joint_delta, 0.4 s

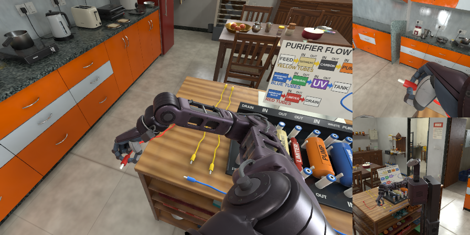R joints 30 56 -29 131 78 -69 35, 380 -97 198, -26 41 -87, 86 51 -2, 2, tips 14 28 90, 16 48 91, 5 37 53, -9 36 47, -18 35 43. Torso joints 754. Base. Head -41 46. Camera 112 -55 616, 53 -45 -72, -65 -76 0

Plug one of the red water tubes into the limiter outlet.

R555617544537647514510498t503519489i504482487m500500500r500499501l500500500 B500500500
